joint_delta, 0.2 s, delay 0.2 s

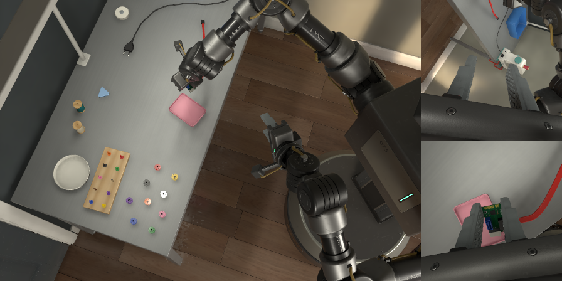R joints -36 137 14 99 -60 15 -157, 496 -565 113, 7 -30 -95, -97 -26 1, 24. L joints 103 -7 -55 89 -68 6 11, 396 -240 349, -7 -82 -57, -6 -56 82, 40. Torso joints 591. Camera 691 89 1472, -12 -30 -95, -90 44 -2

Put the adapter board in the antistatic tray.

R374488547382588631467476 L500500500501500500500500
